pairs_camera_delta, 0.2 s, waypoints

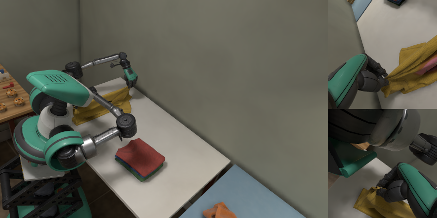R -543 -19 1593, -28 69 67, -66 -64 39, 0, tips 14 36 125, 21 50 125, 3 52 127, -13 47 122, -28 49 109. L -249 -164 1857, -15 65 75, -69 -61 39, 0, tips 16 -38 125, 22 -54 126, 5 -50 127, -13 -47 122, -28 -49 109. Base. Camera 1197, 18 -77 -61

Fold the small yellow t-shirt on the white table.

R: position x=+9 y=+15 z=-1 rotation rx=+1.5 ry=-0.7 rz=+1.3 grip=-1 thumb thumb_x=+7 thumb_y=+45 thumb_z=-25 index index_x=-3 index_y=-25 index_z=-13 middle middle_x=+2 middle_y=-15 middle_z=-8 ring ring_x=+0 ring_y=+0 ring_z=+0 little little_x=+0 little_y=+0 little_z=+0 | L: position x=+8 y=+15 z=-1 rotation rx=+1.0 ry=-0.5 rz=+0.9 thumb thumb_x=+6 thumb_y=-44 thumb_z=-26 index index_x=-4 index_y=+24 index_z=-12 middle middle_x=+1 middle_y=+16 middle_z=-9 ring ring_x=+0 ring_y=-1 ring_z=+0 little little_x=+0 little_y=-1 little_z=+0 | base forward=+0 left=+0 turn_left=+0.0
